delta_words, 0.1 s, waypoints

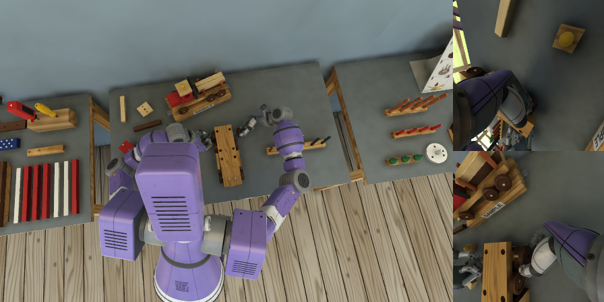R 61 1141 386, -74 40 -54, -12 71 69, 27, tips 14 17 124, 15 74 125, 6 44 63, -10 43 56. L -83 1133 363, 61 50 61, -12 -70 70, 0, tips 21 -44 80, 17 -48 125, 6 -44 75, -10 -40 66. Base. Camera 1181, 0 97 25, 100 0 0

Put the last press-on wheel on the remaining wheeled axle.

R left 7 up 1 near 1 tipaway 0 close 15t502516497i502485497r500500500 L right 0 ccw 1t500500500i500500500m500500501r500500500 B500500500
